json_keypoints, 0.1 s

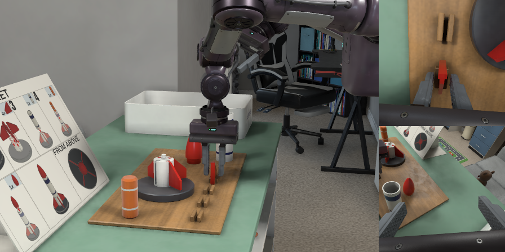R 443 -268 263, 64 57 -52, 76 -57 32, 110. L 431 75 38, 0 0 -100, 100 -2 0, 24. Camera 262 1340 459, 17 -96 -24, -98 -18 0
{"right": {"points": [365.5, -336.3, 325.0, 393.3, -231.4, 242.2, 491.8, -305.5, 283.5]}, "left": {"points": [431.8, 74.6, 157.8, 453.4, 74.5, 37.8, 409.3, 75.4, 37.9]}}

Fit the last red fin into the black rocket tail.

{"right": {"points": [365.6, -336.4, 325.0, 393.4, -231.4, 242.3, 491.9, -305.6, 283.5]}, "left": {"points": [432.0, 74.7, 158.0, 441.8, 74.7, 38.0, 421.6, 75.1, 38.1]}}
